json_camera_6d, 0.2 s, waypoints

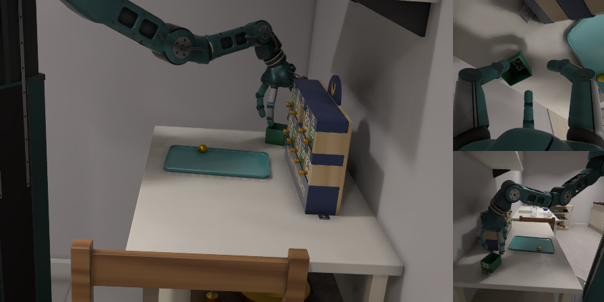R 137 -98 1720, -7 94 33, -97 1 -22, 74, tips 0 -45 153, 39 22 152, -39 23 153. Base. Camera 583, 7 -93 -35
{"arm": {"position": [0.137, -0.098, 1.720], "rotation": [0.213, 0.334, -0.918, -0.975, 0.009, -0.223], "gripper": 0.074, "thumb": [0.000, -0.045, 0.153], "index": [0.039, 0.022, 0.152], "middle": [-0.039, 0.023, 0.153]}, "base": [0.000, 0.000, 0.000]}

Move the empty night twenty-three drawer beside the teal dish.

{"arm": {"position": [0.142, -0.095, 1.719], "rotation": [0.229, 0.354, -0.907, -0.971, 0.016, -0.239], "gripper": 0.074, "thumb": [0.000, -0.046, 0.153], "index": [0.039, 0.023, 0.152], "middle": [-0.040, 0.023, 0.153]}, "base": [0.000, 0.000, 0.000]}
